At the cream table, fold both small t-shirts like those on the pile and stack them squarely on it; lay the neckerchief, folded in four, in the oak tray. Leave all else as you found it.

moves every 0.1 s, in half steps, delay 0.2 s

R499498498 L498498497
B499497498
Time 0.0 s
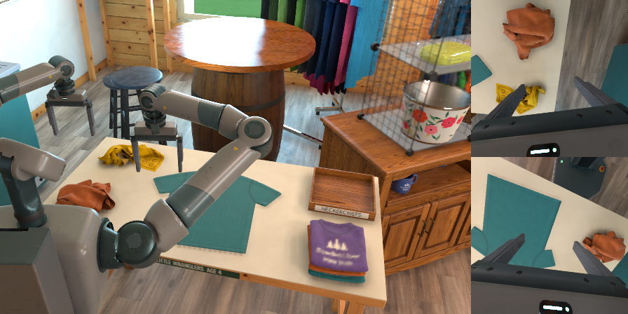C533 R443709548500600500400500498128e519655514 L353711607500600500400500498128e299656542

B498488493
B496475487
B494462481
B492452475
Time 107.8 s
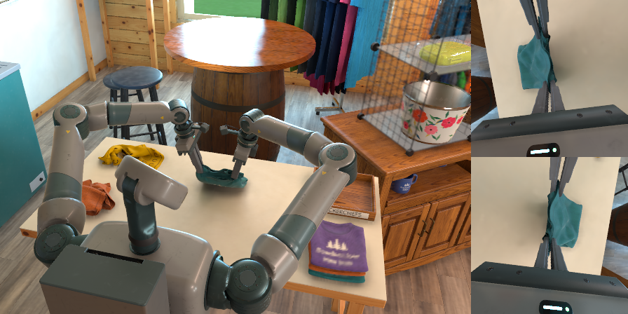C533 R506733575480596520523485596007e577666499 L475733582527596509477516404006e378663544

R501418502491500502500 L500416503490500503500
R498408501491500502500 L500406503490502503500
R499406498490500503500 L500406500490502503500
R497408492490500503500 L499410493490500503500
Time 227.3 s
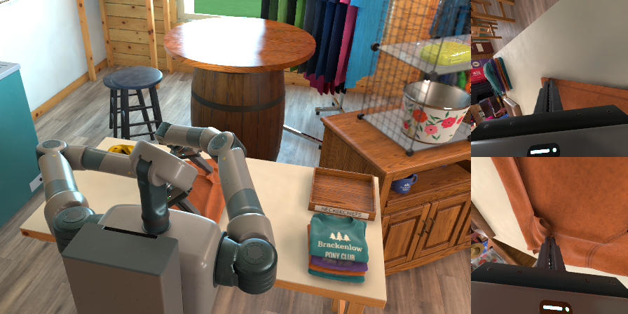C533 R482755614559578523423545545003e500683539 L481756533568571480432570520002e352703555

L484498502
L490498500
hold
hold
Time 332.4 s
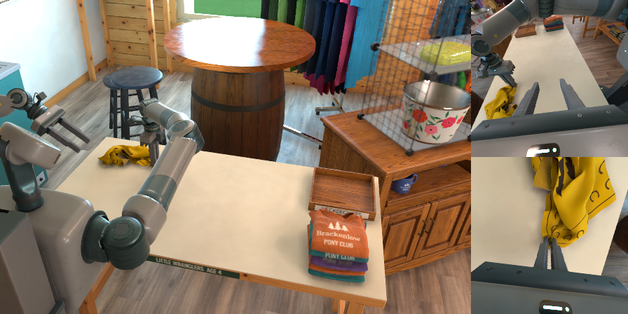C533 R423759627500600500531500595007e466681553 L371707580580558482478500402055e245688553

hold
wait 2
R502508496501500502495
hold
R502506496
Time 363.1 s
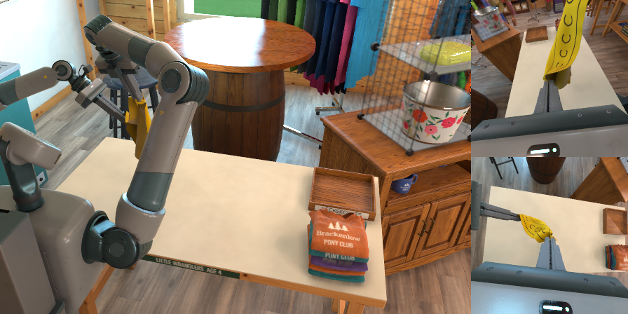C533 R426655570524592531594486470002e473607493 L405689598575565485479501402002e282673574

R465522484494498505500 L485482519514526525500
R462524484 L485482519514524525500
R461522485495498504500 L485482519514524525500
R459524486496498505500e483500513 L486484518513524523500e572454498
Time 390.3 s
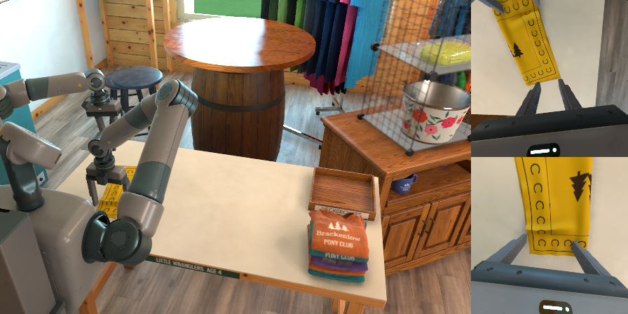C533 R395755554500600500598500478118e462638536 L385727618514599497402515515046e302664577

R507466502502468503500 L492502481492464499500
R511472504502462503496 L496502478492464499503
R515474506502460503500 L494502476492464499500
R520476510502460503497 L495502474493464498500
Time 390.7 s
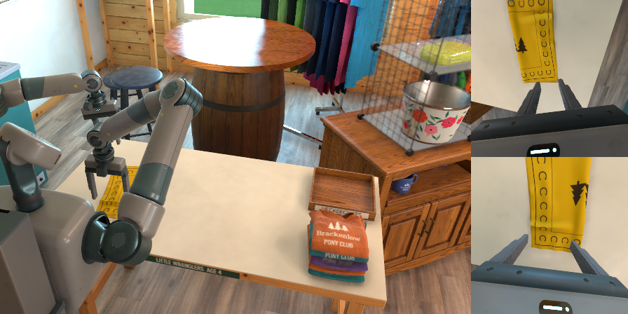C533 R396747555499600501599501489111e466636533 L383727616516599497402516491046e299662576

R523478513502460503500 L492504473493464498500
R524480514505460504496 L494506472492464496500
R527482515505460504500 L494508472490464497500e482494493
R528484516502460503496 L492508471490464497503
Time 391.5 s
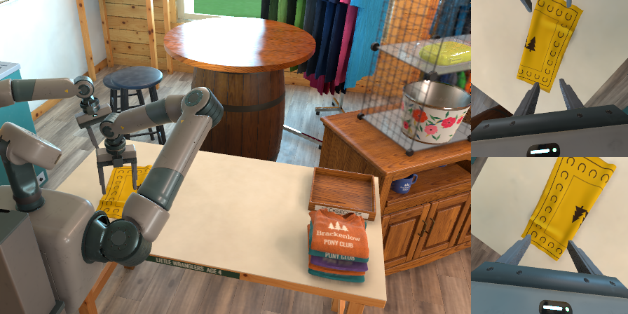C533 R403740560494600502593505537096e482642531 L381730607520598495416515448052e291660573

R520494520504460505500 L495508471493466498500
R520496520504460505495 L494508472493466498503
R518498519506460505500 L495508471492466499500
R517498522508460507496 L497508470492466499500
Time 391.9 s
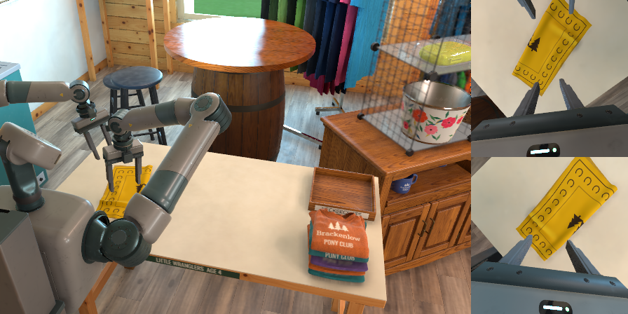C533 R407738564491600502581506559089e488646530 L380731602522597495429513430052e287659571

R516498521508462507500 L500508470493466498500
R516500523506462508495 L502510470493468498500e491490492
R516500523506462508500 L504512469493468498500
R514500525507462509496 L505512468493468498503
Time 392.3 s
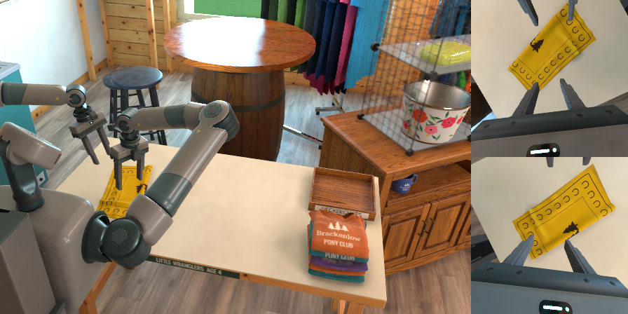C533 R410738568486599503563506577080e494652529 L379733597524597496446510417055e284658570

R514500525509462508500e526532498 L507514467493468498500
R514502525509460508495e523534500 L510512467493468498500
R514502527509460508500e521536501 L510514467493468498500
R512504529507460509496e518540504 L511514466493468498500
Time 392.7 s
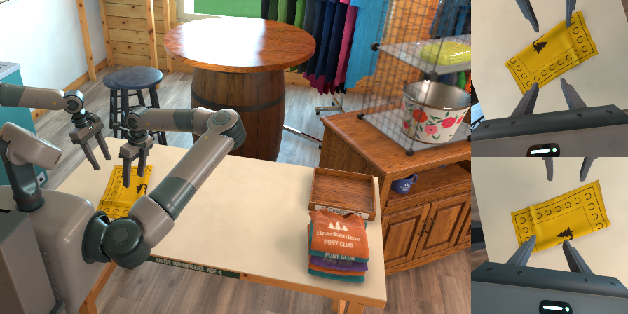C533 R413739572481598503543506590071e499658529 L380736592526596497463507407058e282656568

R513506530506462508500 L514516466493468498500
R512508529506464508500 L514516466493468498500
R510506525508468507500 L511512471494472499500
R506506518506476505500 L507508477496478498500
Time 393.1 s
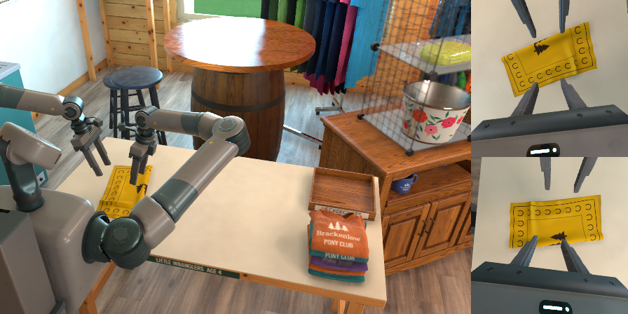C533 R415740577475597502520503598062e503664529 L382739587528596498482503402058e283654568

R503502510504486502500 L505504486497488500500
R500500503501494502497
R500498500 L500500497
hold
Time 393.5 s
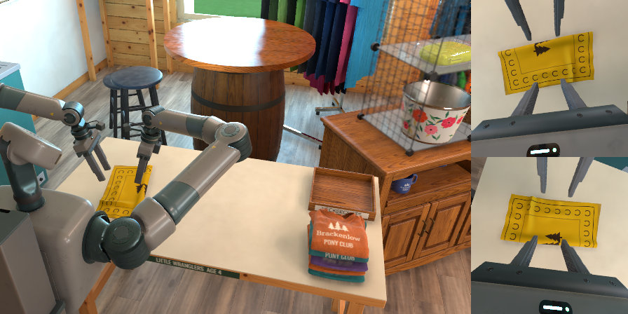C533 R417741581471596501504500600062e504669530 L384741583529596500497501400058e284652567

hold
hold
hold
hold
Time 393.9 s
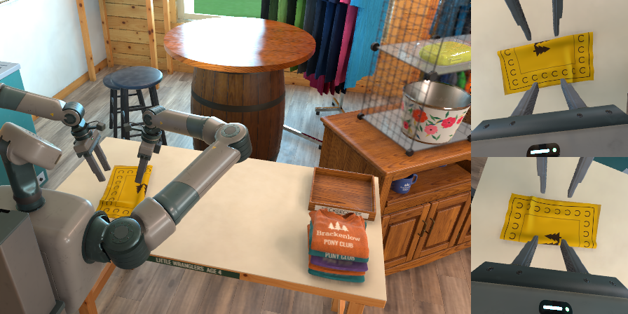C533 R417741581471596501503500600059e504669530 L384741582529596499497500400058e284652567

R499498498
L499498498
R497496500 L497498500
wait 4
R499512498500498500500 L505510496500498500500
R494526499 L509524495
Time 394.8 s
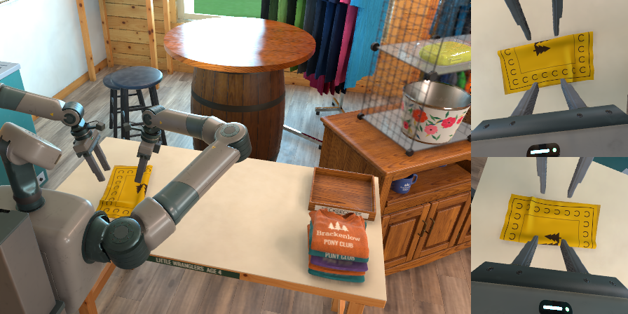C533 R417741582471596501503500600059e504669530 L384741583529596499497500400058e284652567

R491542502500496500500 L514542495500496500500
R490552503500494500500 L515550496500494500500e526516518
R491552502500494500500 L513552497500494500500e523516517
R493548501500494500500 L509546495499494498500e519516515
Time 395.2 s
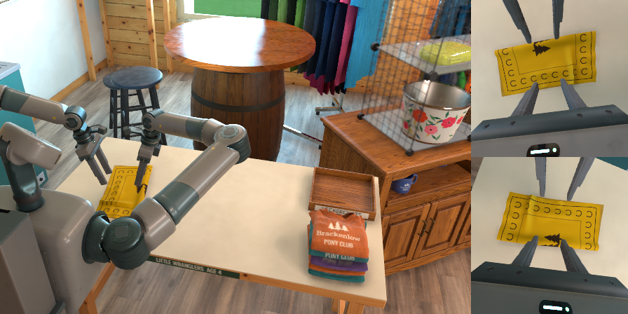C533 R416746582471596500501500600059e504671531 L385746582529596500499500400058e286654569

R497540500 L505538496
R497532500 L502532499
R499524498 L502524499
R499514498 L502516499
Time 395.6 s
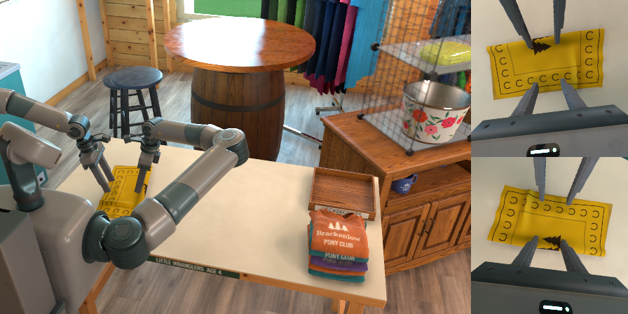C533 R415754583471596499498500600059e502676534 L387754582529596500502500400058e289656571

R500506497502500499497
R500502497502500499496
hold
R499498498500500500503
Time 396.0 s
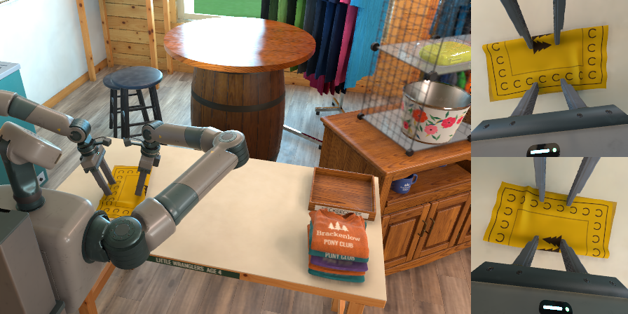C533 R415757582471596499498500600055e502678534 L387757582529596500502499400058e290658572

hold
hold
hold
hold
R499500498 L499500498
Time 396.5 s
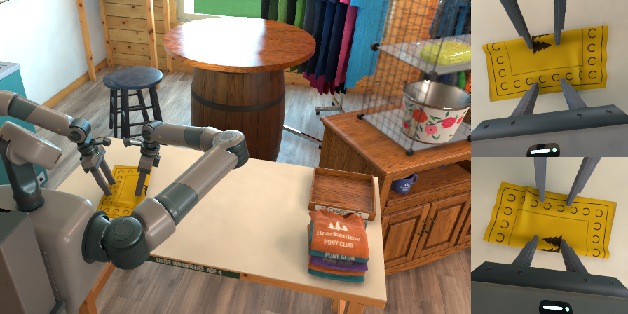C533 R414757582471596499498500600058e502678534 L387757582529596500502500400058e290658572

R499502498 L500502497
R499506498 L502504499
R499506498 L503506498
R496508498 L502506499
R496506498 L502506499502500499497
R496508498500500500491 L502506499500500500490
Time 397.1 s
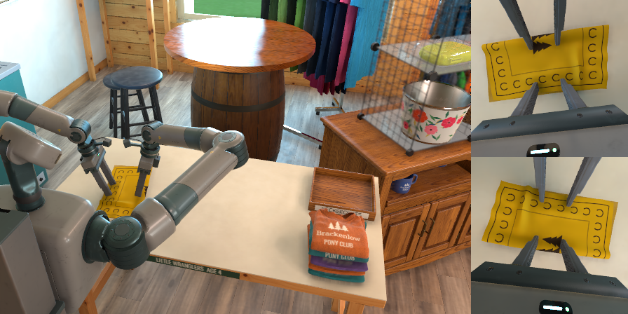C533 R414758583471596499498500600058e502679534 L387758582529596500502500400058e290658572

L502506499500500500495
L500506497500500500504
R500508497500500500503
R500506497500500500496 L499506498500500500492
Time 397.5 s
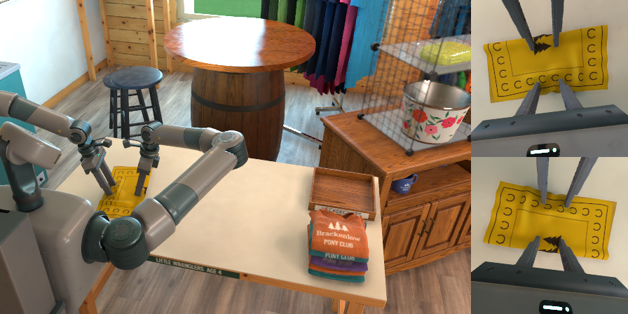C533 R414758583471596500498500600049e502679535 L388758582530596500502500400049e291659573

hold
hold
R499508498
R499506498500500500493 L499504498501500502495
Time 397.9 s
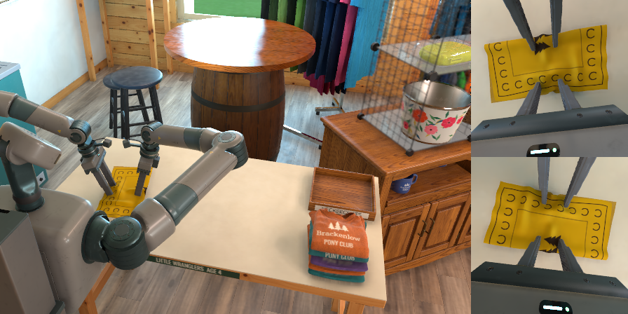C533 R414758582471596500498500600046e502679535 L388758582530595501502500400045e291659573

hold
L499506498
hold
R500508497500500500495 L499506498498500501493
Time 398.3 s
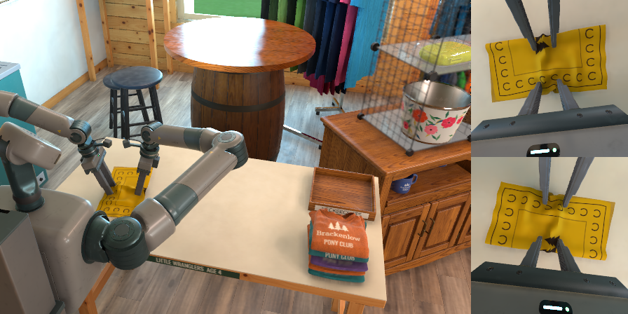C533 R414758583471596500498500600039e502679535 L388758582530596501502501400040e291658573

hold
R500506497
L499504498500500500500
R500506497500500500493 L499506498500500500495
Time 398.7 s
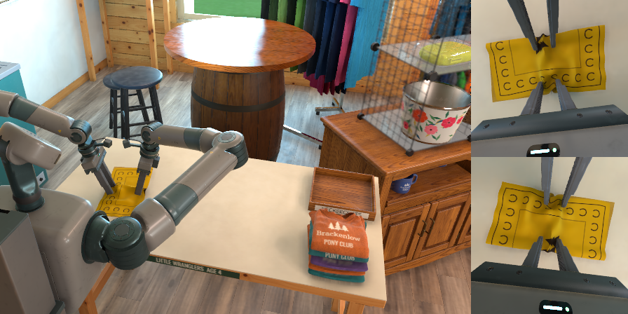C533 R414758583471596500498500600035e502679535 L388758582529596501502500400034e291659573

hold
R500508497
hold
R500506497500500500495 L499506498500500500493
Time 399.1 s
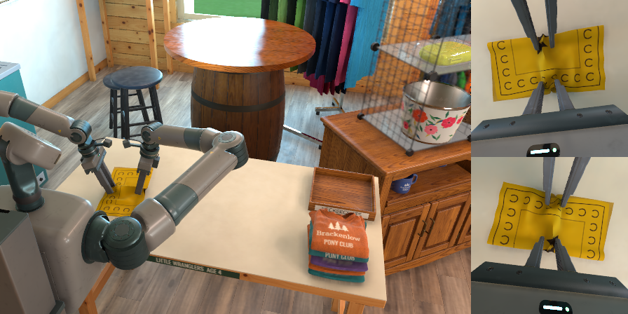C533 R414758582471596500499500600028e502679535 L388758582530596501502500400029e291659573

hold
hold
R500508500
R502508499499500498493 L500506497500500500494
hold
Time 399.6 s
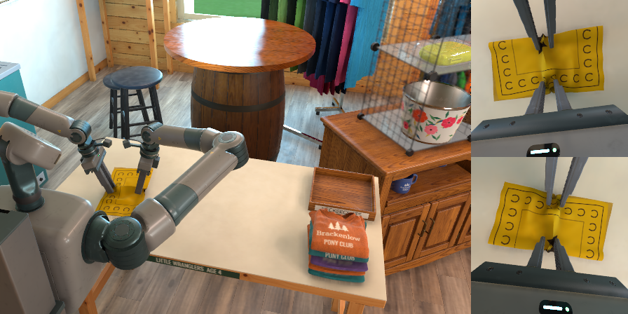C533 R414758582471596500499499600023e502679535 L388758582530595501502500400023e291659573

R500506497 L499506498
hold
R500506497500498500494 L499506498500500503494
R500508497
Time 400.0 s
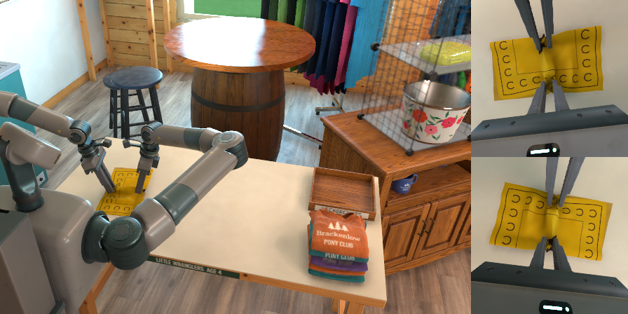C533 R414758583471596500499500600017e502679535 L388758582530595501502500400017e291659573

R500498500500500500500 L500498500500500500500
hold
hold
L500500497
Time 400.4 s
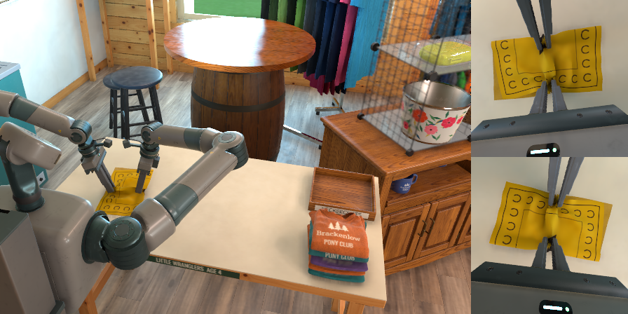C533 R414758582471596500498500600012e502679535 L388758582529596501502500400012e291659573

R500500497500500500503
hold
R500500497500500500497
hold
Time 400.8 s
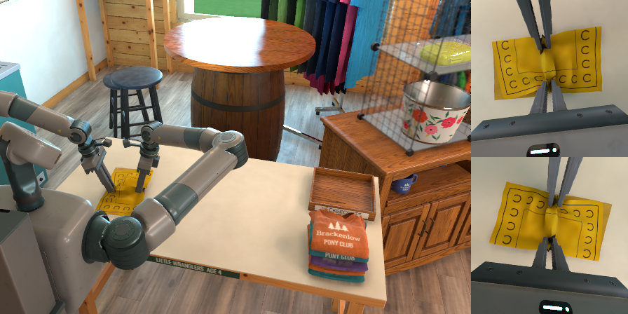C533 R414758583471596500499500600014e502679535 L388758582530595501502500400012e291659573

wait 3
R499502498
L500502497
hold
R499502498
R499504498
hold
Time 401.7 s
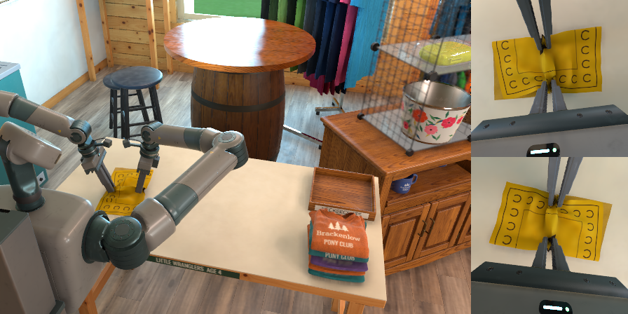C533 R414758583471596500499500600012e502679535 L388758582530595501502500400012e291659573

hold
R499502498500500500494 L500502497500500500495
R498502501500500500494 L501502494
R498504504 L499504493
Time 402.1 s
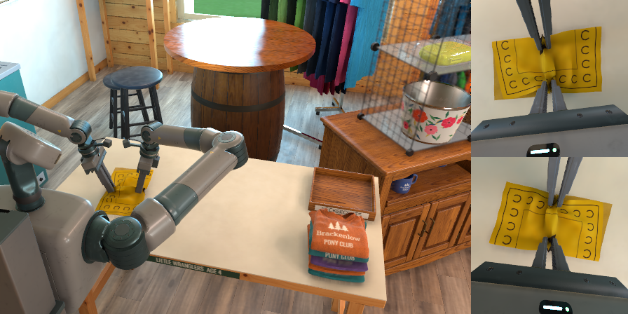C533 R414758583471596500499500600012e502679535 L388758582530595501502500400012e291659573

L499502493500500500495
R500502503 L498502494
L499504496
hold
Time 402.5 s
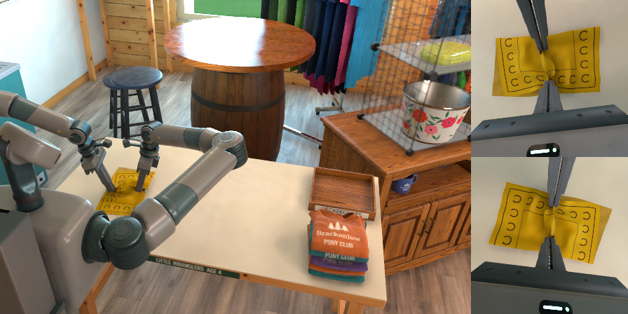C533 R413758583471596500499500600003e501679535 L388758582530595501502501400002e291659573

R500504500
hold
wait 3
L499502496501502502510
L499502493501502502507
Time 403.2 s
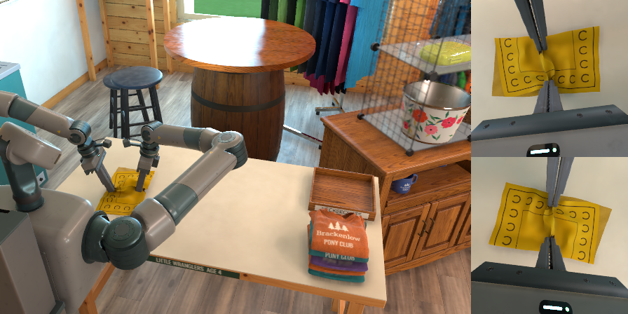C533 R413758583471596500498500600003e501680535 L388758582530595501502501400002e291659573

L498502491504500502500
L499502488503500500505
L499504488501500502511
L499504488
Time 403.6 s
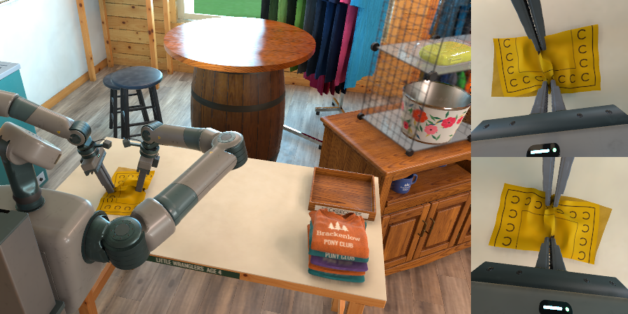C533 R413758583471596499499500600003e501680535 L388758581530595503502502400012e291658573

L500502490500500500506
L499502488500500500500
L499502488500500500507
L499504488
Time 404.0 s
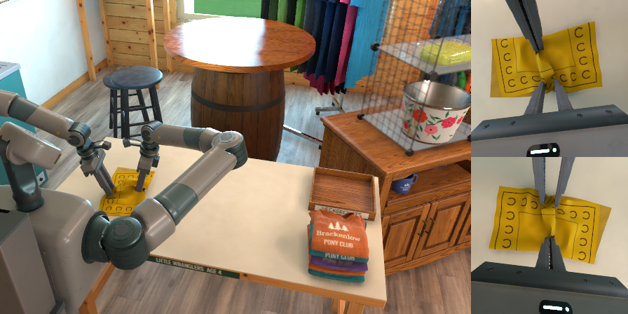C533 R413758583471596500499500600003e501680535 L388758579530595503502502400025e291657572

L500502490
L499502493496500501500
L499502496496500501506
L500502500496500501500
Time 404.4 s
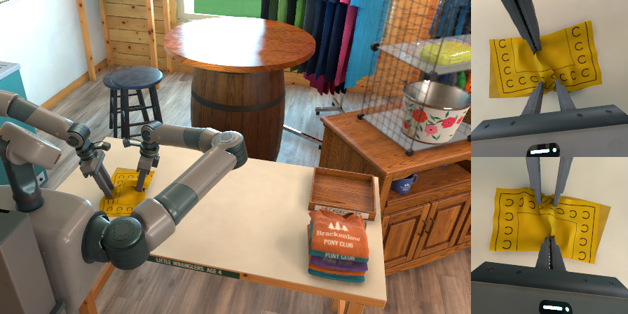C533 R413758583471596500499500600003e501680535 L388758578530595503502502400032e291657572

L500502503497500500506
L499502506
L499502508500500500506
L499502508
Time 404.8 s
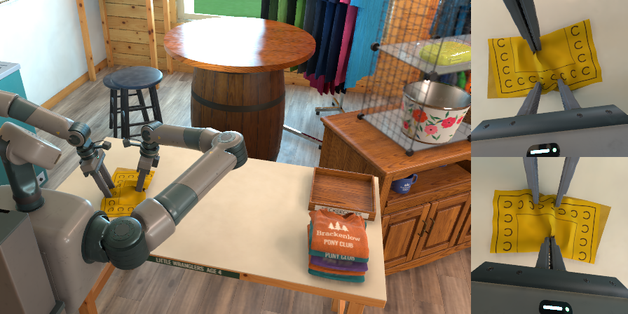C533 R413758583471596500499500600003e501680535 L388758578530596500502499400044e291658572

L499502508500500500506
L501502507
L502502509500500500507
L501502507
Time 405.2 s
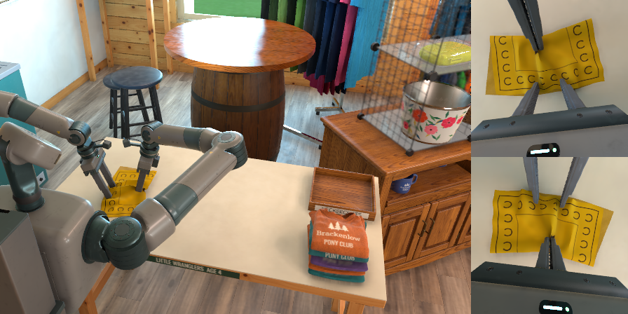C533 R413758583471596500499500600003e501680535 L388758579530595500502500400055e291659573

L501502507
hold
hold
hold
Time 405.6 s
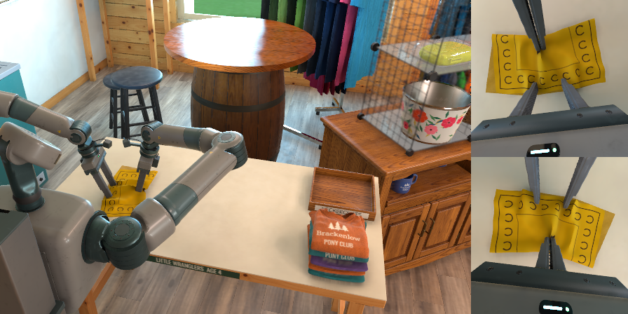C533 R413758583471596500499500600003e501680535 L388758581530596500502500400062e291659573

R500500497
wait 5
R499496498
R498490497
R496482495501500502500
R497476492501500504500
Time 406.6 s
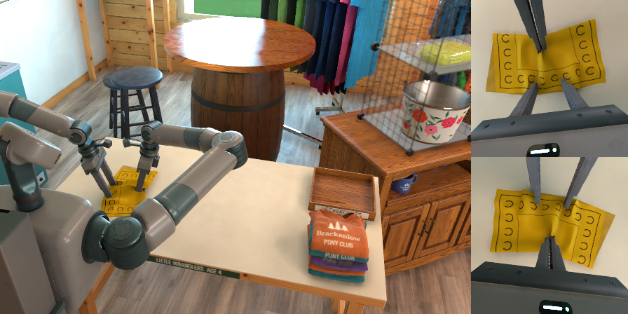C533 R413758583471596500499500600003e502679535 L388758581530596500502500400062e291659573

R497476492499500506500
R498480494499500506500
hold
hold
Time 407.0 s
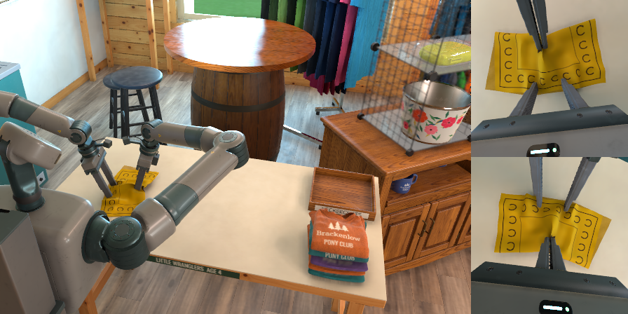C533 R413754582469595500499500600003e502678534 L388758581530596500502500400062e291659573

hold
hold
L499504498
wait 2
L500506500
L500506500500500500490
L500506500500500500490
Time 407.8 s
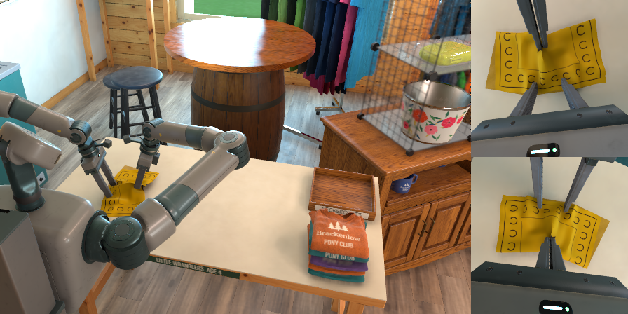C533 R413754582468595500499500600003e503678534 L388758581530595500502500400062e291659573

L500504497498500501504
hold
L500506497500500500490
L499506498500500500490
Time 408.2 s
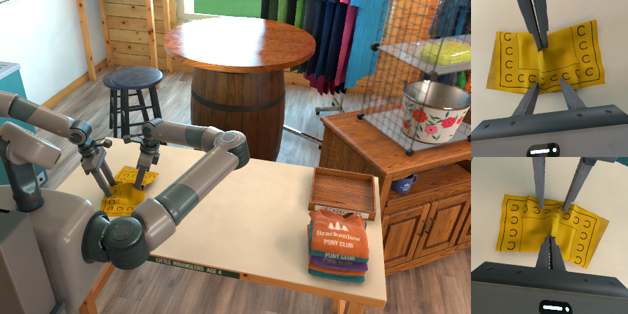C533 R413754582468595500499500600003e503678534 L388758581530596500501500400056e291659573

L499506498500500500494
L499504498498500501504
L499506498500500500494
L500506497500500500490
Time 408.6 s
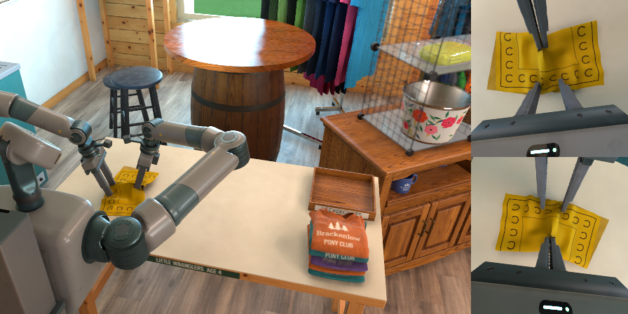C533 R413754582468595500499500600003e503678534 L388758581530596500501500400050e291659573

hold
L499506498498500501503
L499504498498500501497
hold
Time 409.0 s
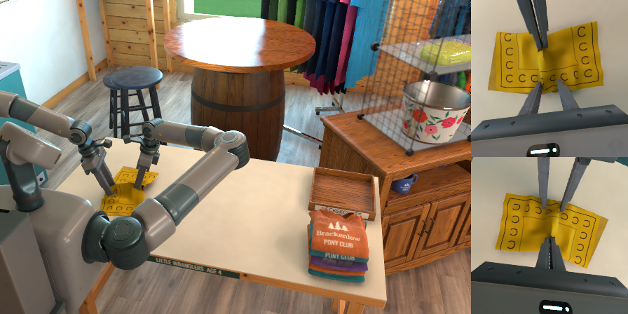C533 R413754582468595500499500600003e503678534 L388758581530595500501500400040e291659573

L500506497500500500500
hold
L499506496500500500492
hold
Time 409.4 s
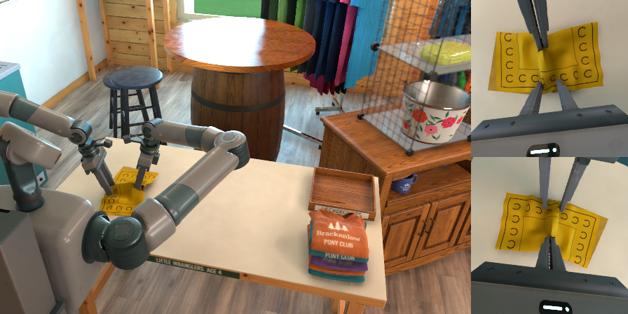C533 R413754582468595500499500600003e503678534 L388758581529596500501500400037e291659573

hold
hold
L499506498500500500494
hold
hold
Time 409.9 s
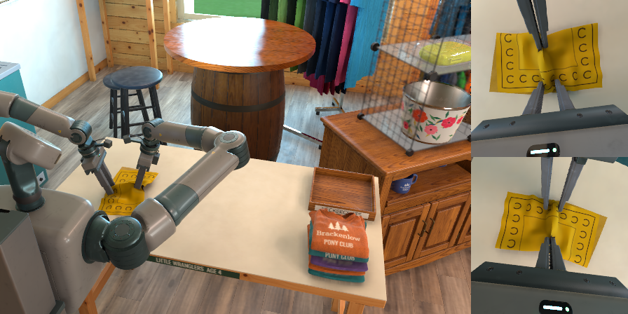C533 R413754582468595500499500600003e503678534 L388758581530596500501500400030e291659573

hold
L499504498498500501494
L499506498
hold
L500506497500500500500
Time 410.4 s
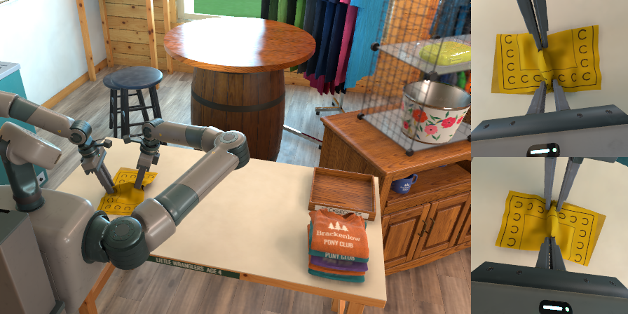C533 R413754582468595500499500600003e503678534 L388758581530596500501500400019e291659573

L500506497500500500493
hold
hold
hold
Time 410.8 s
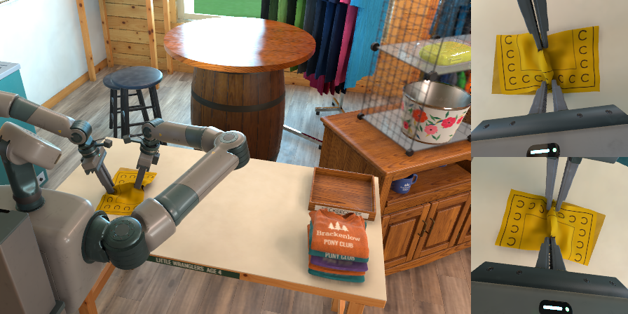C533 R413754582468595500499500600003e503678534 L388758581530596500501500400013e291659573

L498504497500500500493
L498504497500500500493
L499506498
L500506497
hold
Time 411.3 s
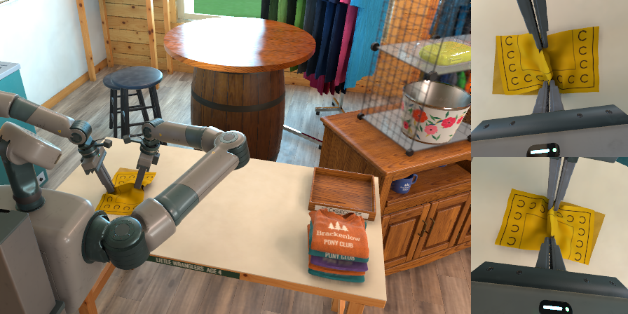C533 R413754582468595500499500600003e503678534 L388758581530595500501500400004e291659573

hold
hold
hold
hold
L499504498
hold
L499506498
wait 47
R502496499 L499500498
R502494499 L499494498
R502490499 L499486498
R503488498 L500476497500500500495
R505486496500498497500 L498470497
